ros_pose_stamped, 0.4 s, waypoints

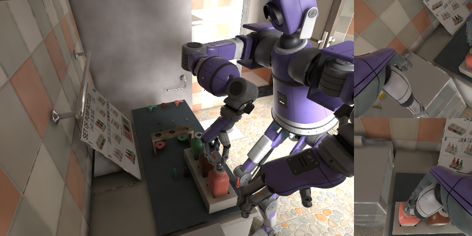R 467 172 1009, 1 45 -89, 88 -43 -20, 3, tips 17 35 124, 16 61 125, 7 45 63, -10 43 56. L 492 393 1123, 0 0 -100, -89 46 0, 96, tips 15 12 123, 21 -106 124, 4 -106 125, -13 -107 122. Base. Camera 744 548 1497, -30 -76 -57, -92 40 -5
right_pose: {position: {x: 0.4673, y: 0.1723, z: 1.0093}, orientation: {x: -0.836, y: -0.498, z: -0.122, w: 0.194}}
right_gripper: {position: 0.0034}
right_thumb: {thumb_x: 0.0167, thumb_y: 0.0345, thumb_z: 0.1241}
right_index: {index_x: 0.0155, index_y: 0.0606, index_z: 0.1250}
right_middle: {middle_x: 0.0067, middle_y: 0.0452, middle_z: 0.0631}
right_ring: {ring_x: -0.0100, ring_y: 0.0427, ring_z: 0.0556}
left_pose: {position: {x: 0.4917, y: 0.3934, z: 1.1234}, orientation: {x: 0.519, y: -0.855, z: -0.002, w: 0.000}}
left_gripper: {position: 0.0960}
left_thumb: {thumb_x: 0.0150, thumb_y: 0.0120, thumb_z: 0.1231}
left_index: {index_x: 0.0211, index_y: -0.1057, index_z: 0.1242}
left_middle: {middle_x: 0.0040, middle_y: -0.1062, middle_z: 0.1253}
left_ring: {ring_x: -0.0125, ring_y: -0.1069, ring_z: 0.1215}
base: {forward: 0.0000, left: 0.0000, turn_left: 0.000}

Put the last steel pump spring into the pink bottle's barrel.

right_pose: {position: {x: 0.4673, y: 0.1723, z: 1.0053}, orientation: {x: -0.837, y: -0.501, z: -0.124, w: 0.182}}
right_gripper: {position: 0.0000}
right_thumb: {thumb_x: 0.0181, thumb_y: 0.0449, thumb_z: 0.1209}
right_index: {index_x: 0.0174, index_y: 0.0501, index_z: 0.1221}
right_middle: {middle_x: 0.0067, middle_y: 0.0453, middle_z: 0.0630}
right_ring: {ring_x: -0.0100, ring_y: 0.0428, ring_z: 0.0555}
left_pose: {position: {x: 0.4916, y: 0.3939, z: 1.1228}, orientation: {x: 0.519, y: -0.855, z: -0.002, w: 0.000}}
base: {forward: -0.0005, left: -0.0003, turn_left: 0.000}
